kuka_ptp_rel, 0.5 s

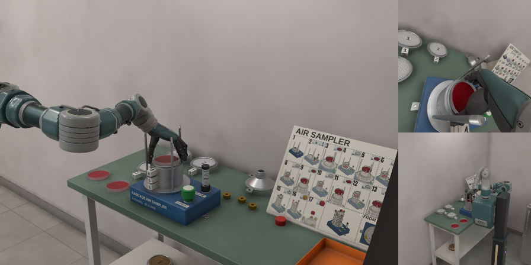R joints 96 98 -103 118 -128 65 -115, 433 -466 155, 0 0 -100, 82 -58 0, 96, tips 15 -11 123, 21 102 125, 4 104 125, -12 104 122, -27 100 105. Torso joints 656. Base. Camera -683 -1332 772, 78 51 -35, 55 -84 -1

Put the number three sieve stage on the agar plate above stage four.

PTP_REL {A1 2.83, A2 0.52, A3 7.49, A4 0.69, A5 6.46, A6 7.78, A7 -5.48}
